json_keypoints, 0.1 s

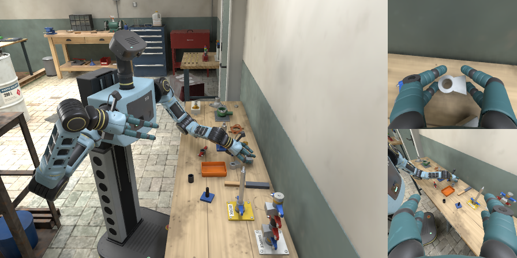R 323 -298 409, 33 82 -47, 94 -33 8, 112, tips 19 -66 131, 19 66 131, -19 66 131, -19 -66 131. L 584 231 41, 71 39 -59, 48 -88 0, 24, tips 19 22 129, 19 -17 128, -19 -32 131, -19 32 131. Base. Camera 796 -925 800, -36 81 -46, 91 41 -1
{"right": {"points": [283.6, -396.1, 466.1, 261.0, -276.2, 404.1, 384.8, -319.8, 414.5], "thumb": [18.6, -65.8, 131.2], "index": [18.6, 65.7, 131.2], "middle": [-18.6, 65.7, 131.2], "ring": [-18.6, -65.7, 131.2]}, "left": {"points": [499.2, 184.0, 112.0, 594.5, 211.6, 41.1, 573.5, 249.8, 41.2], "thumb": [18.6, 22.5, 129.2], "index": [18.6, -17.3, 128.3], "middle": [-18.6, -32.0, 131.0], "ring": [-18.6, 31.6, 130.8]}, "base": [0.0, 0.0, 0.000]}

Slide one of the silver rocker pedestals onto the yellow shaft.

{"right": {"points": [283.0, -396.4, 466.3, 260.5, -276.5, 404.2, 384.3, -320.2, 414.7]}, "left": {"points": [490.8, 168.9, 149.0, 590.7, 179.1, 79.9, 577.3, 219.7, 79.7], "thumb": [18.6, 22.3, 129.1], "index": [18.6, -16.6, 128.0], "middle": [-18.6, -16.3, 127.5], "ring": [-18.6, 16.1, 127.4]}, "base": [0.0, -0.1, 0.000]}
